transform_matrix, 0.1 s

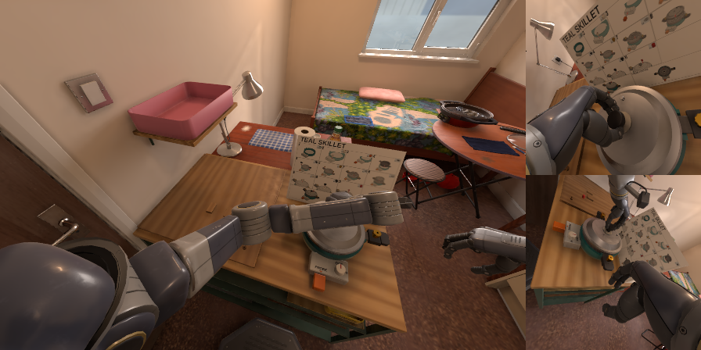R 432 -427 192, 0 1 -100, 53 85 1, 39, tips 15 20 124, 24 74 126, 6 74 125, -10 40 66, -21 38 60. L 518 -128 144, 0 0 -100, -90 -43 0, 30, tips 15 -23 124, 24 -68 125, 7 -68 125, -10 -40 59, -21 -40 54. Base. Camera 112 21 673, 69 21 -69, 30 -96 0
right matrix: -0.846 0.533 0.004 0.432 0.533 0.846 0.005 -0.427 0.000 0.006 -1.000 0.192; gripper: 0.039; thumb: 0.015 0.020 0.124; index: 0.024 0.074 0.126; middle: 0.006 0.074 0.125; ring: -0.010 0.040 0.066; little: -0.021 0.038 0.060
left matrix: 0.429 -0.903 0.000 0.518 -0.903 -0.429 0.001 -0.128 0.000 0.000 -1.000 0.144; gripper: 0.030; thumb: 0.015 -0.023 0.124; index: 0.024 -0.068 0.125; middle: 0.007 -0.068 0.125; ring: -0.010 -0.040 0.059; little: -0.021 -0.040 0.054
base: 0.000 0.000 0.000

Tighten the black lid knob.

right matrix: -0.846 0.533 0.003 0.432 0.533 0.846 0.004 -0.426 -0.001 0.005 -1.000 0.192; little: -0.021 0.039 0.059
left matrix: 0.103 -0.995 -0.009 0.518 -0.995 -0.103 0.000 -0.127 -0.001 0.009 -1.000 0.143; gripper: 0.015; thumb: 0.016 -0.042 0.119; index: 0.023 -0.059 0.123; middle: 0.006 -0.059 0.122; ring: -0.010 -0.041 0.057; little: -0.021 -0.041 0.052
